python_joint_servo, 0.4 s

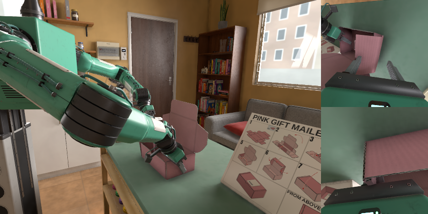R joints 68 33 -103 96 39 -48 59, 626 -98 25, 46 22 -86, -43 90 -1, 9. L joints 68 54 -96 119 63 -43 96, 504 137 116, 24 -49 -84, -36 75 -55, 78. Torso joints 726. Base. Camera 476 -792 436, 8 98 -21, 100 -8 1
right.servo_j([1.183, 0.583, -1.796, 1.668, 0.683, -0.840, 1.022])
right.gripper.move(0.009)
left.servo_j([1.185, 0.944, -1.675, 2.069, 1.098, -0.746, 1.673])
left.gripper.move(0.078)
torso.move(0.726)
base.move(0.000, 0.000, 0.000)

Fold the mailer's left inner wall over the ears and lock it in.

right.servo_j([1.148, 0.584, -1.788, 1.658, 0.595, -0.817, 1.070])
right.gripper.move(0.000)
left.servo_j([1.143, 0.882, -1.668, 2.010, 1.044, -0.683, 1.700])
left.gripper.move(0.087)
